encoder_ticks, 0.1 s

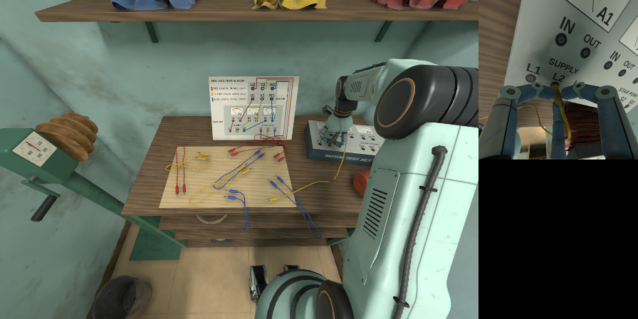R joints 16 33 79 -11 60 93, 534 -210 1003, -4 -20 -98, -23 -95 21, 11, tips 0 -13 133, 11 7 133, -12 7 133. Torso joints 279. Base. Camera 47 209 1521, 60 -1 -80, -1 -100 0
2232,2422,2948,1919,2731,3105,11,0,-13,133,11,7,133,-12,7,133,279,0,0,2048

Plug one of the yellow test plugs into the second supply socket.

2232,2423,2948,1919,2731,3106,0,0,-14,133,6,4,133,-12,6,133,279,0,0,2048
